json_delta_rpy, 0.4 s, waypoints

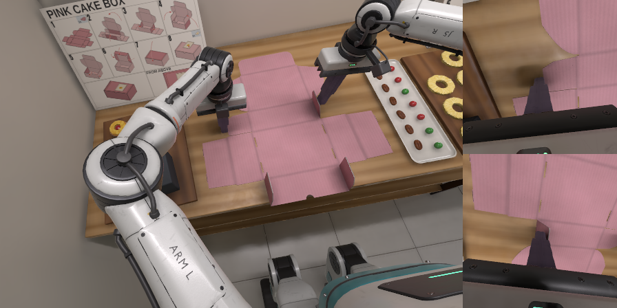R 577 -42 67, 0 11 -99, -1 99 11, 0. L 576 255 12, 0 3 -100, 0 -100 -3, 0. Base. Camera 209 248 627, 41 0 -91, -17 -98 -8

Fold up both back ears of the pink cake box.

{"right": {"position": {"x": 0.5, "y": 37.7, "z": -38.7}, "rotation": {"roll": 4.5, "pitch": 0.1, "yaw": 0.0}}, "left": {"position": {"x": 0.1, "y": 0.0, "z": -0.1}, "rotation": {"roll": -0.2, "pitch": 0.0, "yaw": 0.0}}, "base": {"forward": 0.0, "left": -0.1, "turn_left": 0.0}}
